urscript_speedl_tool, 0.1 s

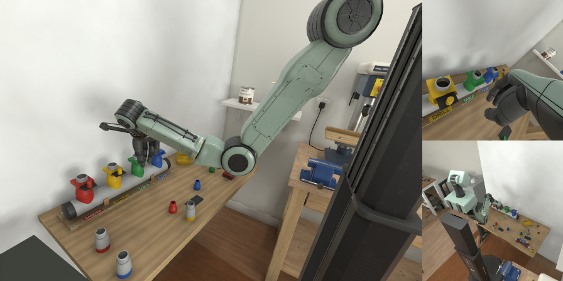R -226 407 703, 0 100 1, 11 -1 99, 16, tips 20 39 149, 31 73 150, 8 74 150, -14 49 77. Base. Camera 610, 4 38 92, 99 -10 0

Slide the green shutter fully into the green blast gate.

speedl(in_tool([-0.217, 0.036, 0.100, 0.02, -0.07, 0.50]), a=5)
rq_move(220)
set_thumb([0.000, 0.000, 0.000])
set_index([0.000, 0.000, 0.000])
set_middle([0.000, 0.000, 0.000])
set_ring([0.000, 0.002, 0.010])
set_base([0.000, 0.000, 0.00])
